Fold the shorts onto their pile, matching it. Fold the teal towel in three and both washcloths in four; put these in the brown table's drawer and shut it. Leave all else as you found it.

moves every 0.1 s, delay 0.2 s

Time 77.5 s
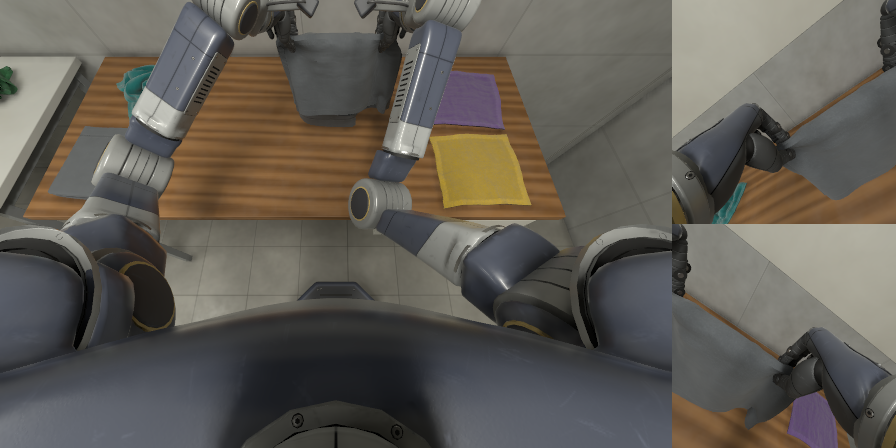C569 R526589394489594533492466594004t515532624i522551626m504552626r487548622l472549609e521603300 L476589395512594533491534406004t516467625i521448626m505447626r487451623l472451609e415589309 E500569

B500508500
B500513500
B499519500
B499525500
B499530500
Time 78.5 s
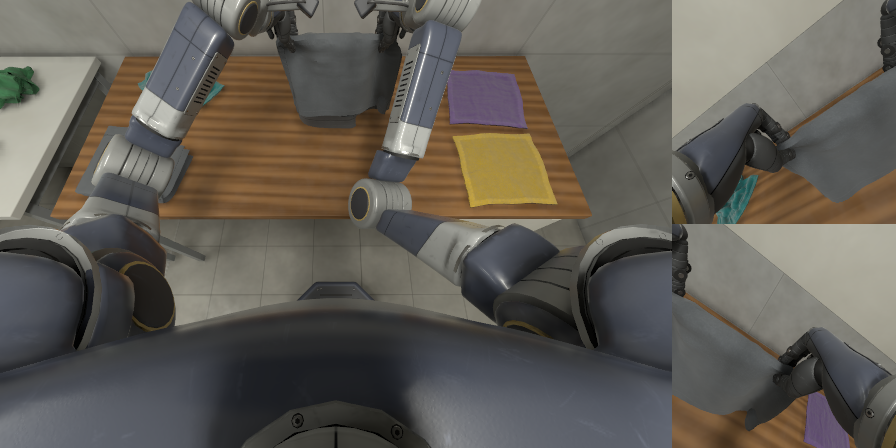C569 R526589394489594533492466594004t515532624i522551626m504552626r487548622l472549609e523603300 L476589395512594533491534406004t516467625i521448626m505447626r487451623l472451609e417589310 E500569

B498554499
B499558500
B498560500
B498563500
B498564500
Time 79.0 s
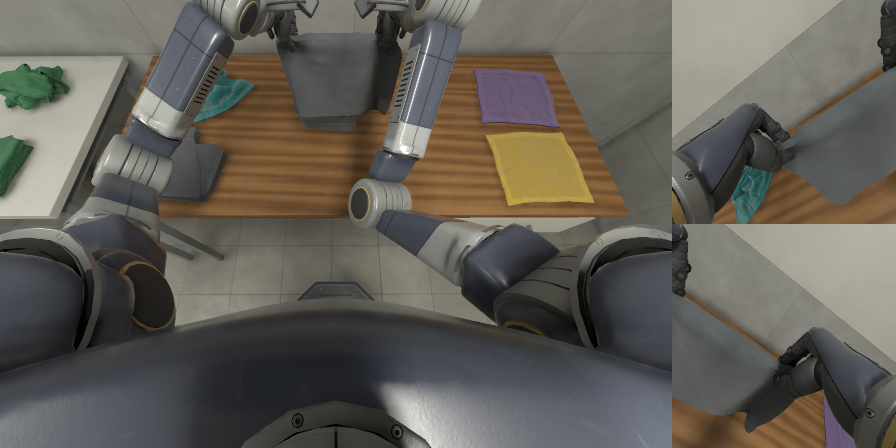C569 R526589395489594533492466594004t515532624i522551626m504552626r487548622l472549609e524603300 L476589395512594533491534406004t516467625i521448626m505447626r487451623l472451609e418589310 E500569

B498566500
B498567500
B498567499
B498567499
B498567500
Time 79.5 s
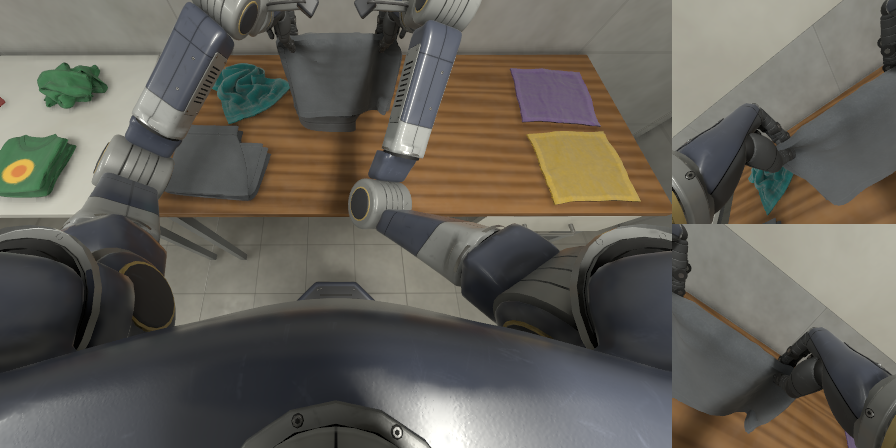C569 R526589394489594533492466594004t515532624i522551626m504552626r487548622l472549609e525603300 L476589395512594533491534406004t516467625i521448626m505447626r487451623l472451609e419589310 E500569

B498567500
B498565500
B498563500
B498561500
B498559500
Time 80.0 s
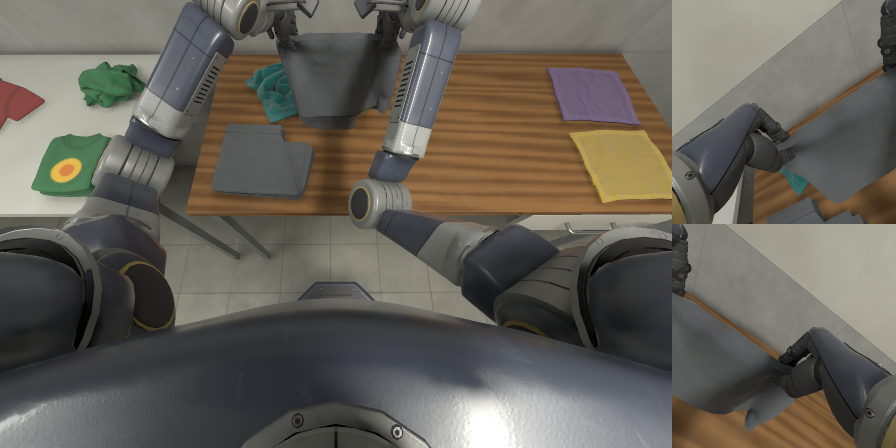C569 R526589394489594533492466594004t515532624i522551626m504552626r487548622l472549609e525603300 L476589395512594533491534406004t516467625i521448626m505447626r487451623l472451609e419589310 E500569

B499556500
B499552499
B499549499
B498545500
B499540500
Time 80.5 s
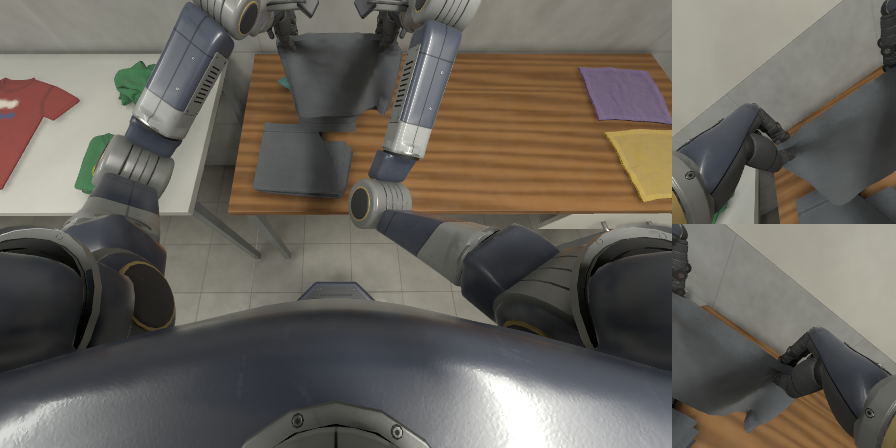C569 R527589394489594533492466594004t515532624i522551626m504552626r487548622l472549609e524603300 L476589395512594533491534406004t516467625i521448626m505447626r487451623l472451609e419589310 E500569

B499536500
B499531500
B499526500
B499521500
B500516500
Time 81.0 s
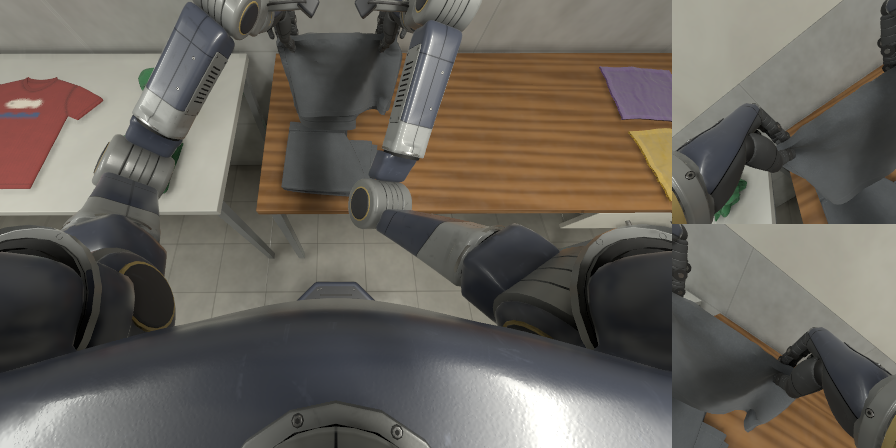C569 R527589394489594533492466594004t515532624i522551626m504552626r487548622l472549609e523603300 L477589395512594533491534406004t516467625i521448626m505447626r487451623l472451609e418589310 E500569

B500510500
B500505500
hold
hold
hold
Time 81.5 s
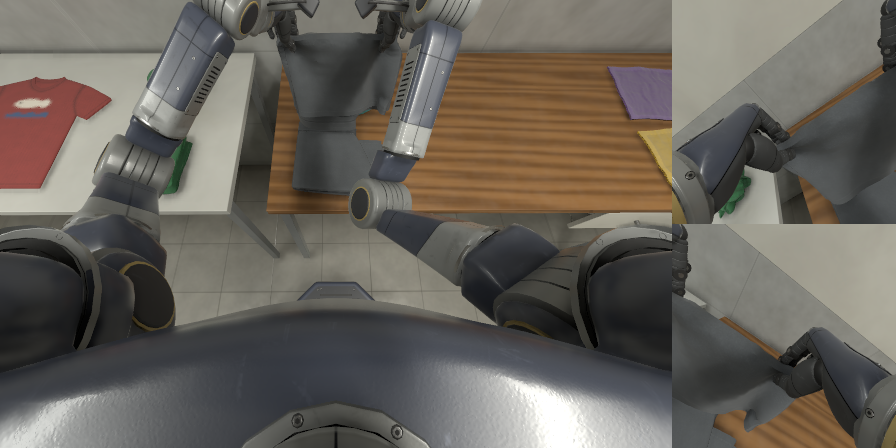C569 R527589394489594533492466594004t515532624i522551626m504552626r487548622l472549609e522603300 L477589395512594533491534406004t516467625i521448626m505447626r487451623l472451609e416589309 E500569

hold
hold
hold
hold
hold
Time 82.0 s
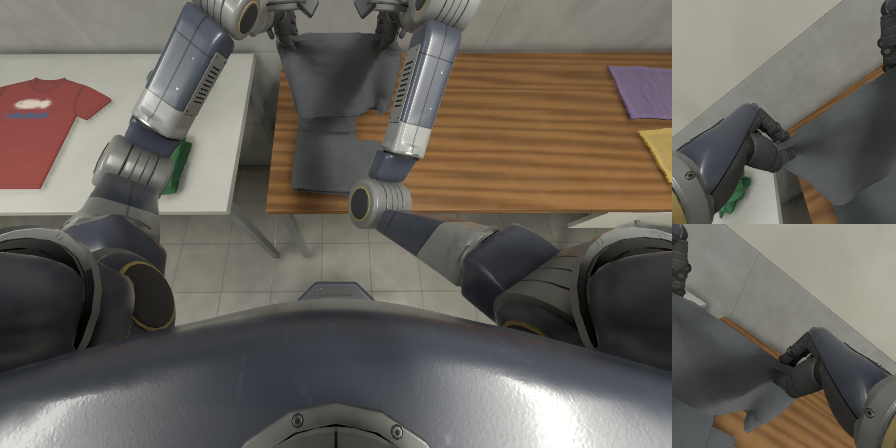C569 R526589394489594533492466594004t515532624i522551626m504552626r487548622l472549609e521603300 L476589395512594533491534406004t516467625i521448626m505447626r487451623l472451609e415589309 E500569

hold
hold
hold
hold
hold
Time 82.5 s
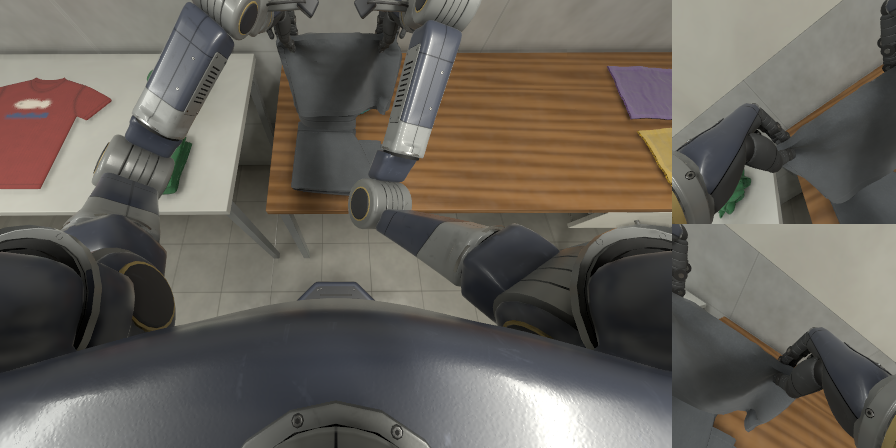C569 R526589394489594533492466594004t515532624i522551626m504552626r487548622l472549609e521603300 L476589395512594533491534406004t516467625i521448626m505447626r487451623l472451609e415589309 E500569

R501501505 L501501506
R501504513500501500500 L501504515500501500500
R502508518500502500500 L502507521500502500500
R502510520 L501510523
R501511517501502500500 L501511520501502500500
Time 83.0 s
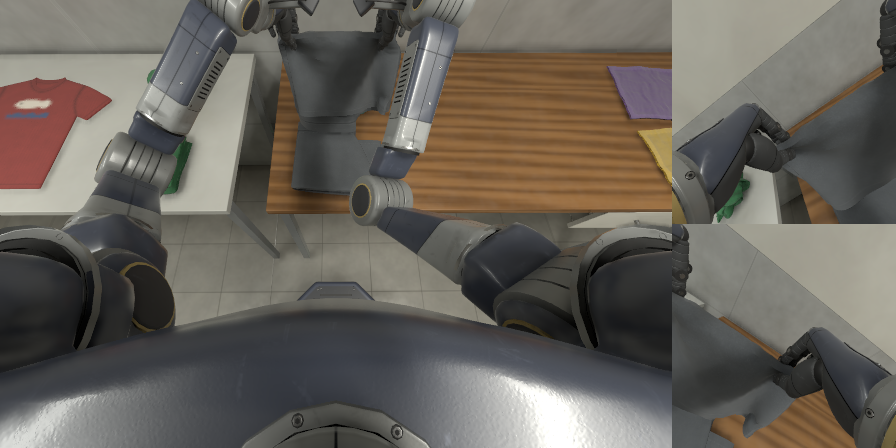C569 R526590399489594533493466594004t515532624i522551626m504552626r487548622l472549609e521602301 L476590400512594532490533406004t516467625i521448626m505447626r487451623l472451609e417589311 E500569

R501512513 L501511516501502500500
R501513508500502500500 L501512510501502500500
R501513504500502501500 L500514506
R500515500 L500515501501501500500
R500516496501501500500 L500516496e497507495
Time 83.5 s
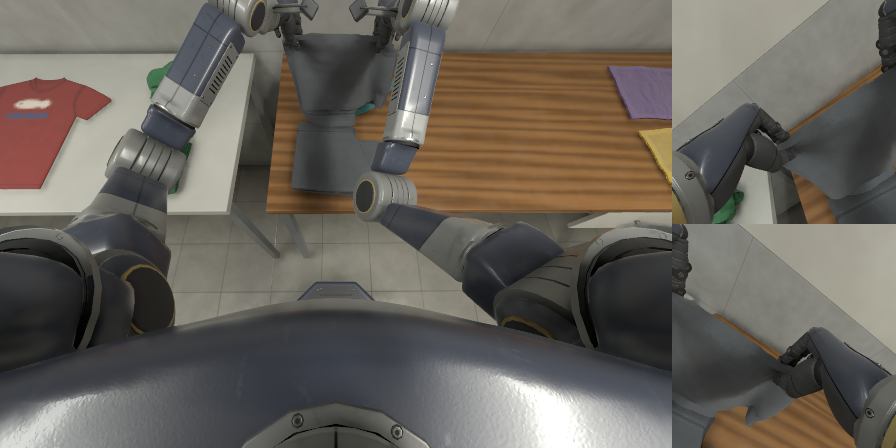C569 R527598407490594533496466594004t515532624i522551626m504552626r487548622l472549609e523602302 L477598409513594532487534407004t516467625i521448626m505447626r487451623l472451609e420589312 E500569

R500517491 L499517490
R500518486 L500518486
R500518484 L500518485
R500517485 L500518485
R500517485 L500517485
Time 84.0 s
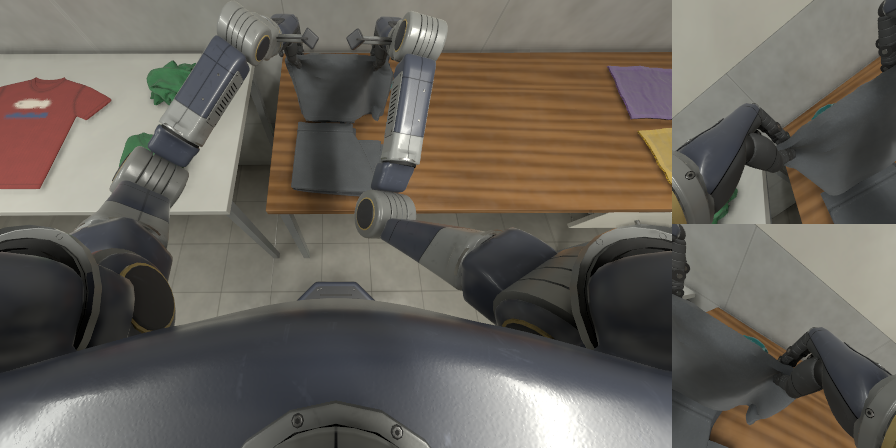C569 R526608403491594534498465594004t515532624i522551626m504552626r487548622l472549609e524608296 L477608406513593533486535407004t516467625i521448626m505447626r487451623l472451609e419595308 E500569

R500516484501500500500 L499516484501500500500
R500515484502500500500 L499515483
R499514483 L499514483501500499500
R500513484501500500500e502510483 L500512484
R500511486 L500511486501500500500
